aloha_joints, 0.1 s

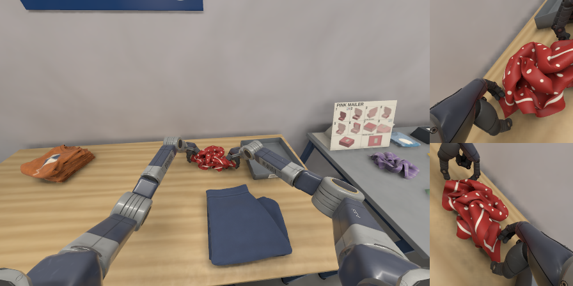R joints 24 66 -85 55 56 -42 17, 678 -111 842, 4 1 -100, 94 34 4, 50, tips 15 15 124, 24 79 125, 6 79 125, -10 40 66, -21 39 59. L joints 7 55 -29 38 30 -51 -10, 722 135 842, 4 -1 -100, -95 31 -4, 50, tips 15 -15 124, 24 -79 126, 6 -79 125, -10 -40 66, -22 -39 60. Torso joints 594. Base. Head 0 40. Camera 120 0 1465, 76 0 -65, 0 -100 0
[0.122, 0.967, -0.504, 0.661, 0.523, -0.885, -0.181, 0.52, 0.015, -0.015, 0.124, 0.024, -0.079, 0.126, 0.006, -0.079, 0.125, -0.010, -0.040, 0.066, -0.022, -0.039, 0.060, 0.415, 1.146, -1.475, 0.952, 0.974, -0.732, 0.299, 0.52, 0.015, 0.015, 0.124, 0.024, 0.079, 0.125, 0.006, 0.079, 0.125, -0.010, 0.040, 0.066, -0.021, 0.039, 0.059, 0.594, 0.000, 0.000, 0.000, -0.001, 0.701]

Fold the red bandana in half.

[0.120, 0.966, -0.503, 0.651, 0.525, -0.875, -0.186, 0.52, 0.015, -0.014, 0.124, 0.024, -0.079, 0.126, 0.006, -0.079, 0.125, -0.010, -0.040, 0.066, -0.021, -0.039, 0.060, 0.416, 1.142, -1.476, 0.954, 0.971, -0.730, 0.300, 0.52, 0.015, 0.014, 0.124, 0.024, 0.080, 0.126, 0.006, 0.080, 0.125, -0.010, 0.040, 0.067, -0.021, 0.039, 0.059, 0.594, 0.000, 0.000, 0.000, -0.001, 0.701]
